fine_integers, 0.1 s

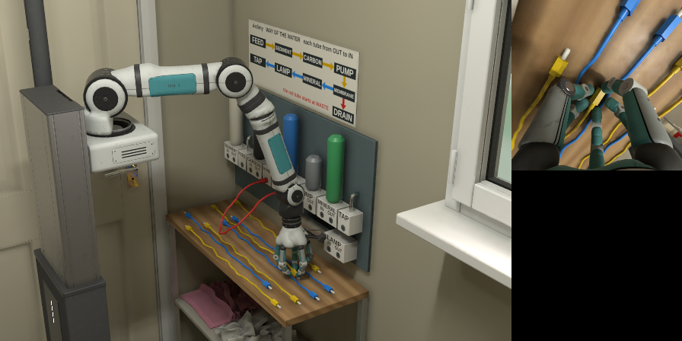R 539 -234 820, -1 -14 -99, -94 34 -3, 30, tips 0 -21 146, 24 -8 147, 13 18 147, -15 21 146, -22 -7 146. Base. Camera -578 -1834 1956, 48 79 -38, 85 -52 -1
53897,-23354,82004,17505,-24953,1568,3025,0,-2098,14627,2401,-770,14712,1304,1833,14666,-1514,2102,14579,-2152,-667,14633,0,0,0

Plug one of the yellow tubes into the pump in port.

53928,-23487,81562,17533,-24962,1677,2614,0,-1753,14532,1983,-632,14456,952,1330,14465,-1453,1953,14484,-1644,-514,14484,6,1,1
